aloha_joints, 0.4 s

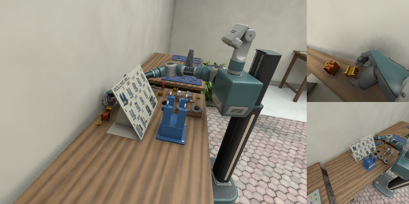R joints 80 38 -91 65 121 -24 23, 739 -74 792, 4 78 -62, 100 -4 1, 43, tips 15 18 124, 24 76 125, 6 76 125, -10 40 66, -22 39 60. Torso joints 507. Base. Camera 526 863 1362, -6 -87 -49, -100 2 8
[1.400, 0.663, -1.593, 1.139, 2.116, -0.426, 0.401, 0.45, 0.015, 0.018, 0.124, 0.024, 0.076, 0.125, 0.006, 0.076, 0.125, -0.010, 0.040, 0.066, -0.022, 0.039, 0.060, 0.507, 0.000, 0.000, 0.000]

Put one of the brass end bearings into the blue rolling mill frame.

[1.376, 0.639, -1.586, 1.119, 2.112, -0.413, 0.392, 0.45, 0.015, 0.018, 0.124, 0.024, 0.076, 0.125, 0.006, 0.076, 0.125, -0.010, 0.040, 0.067, -0.021, 0.039, 0.060, 0.507, 0.000, 0.000, 0.000]
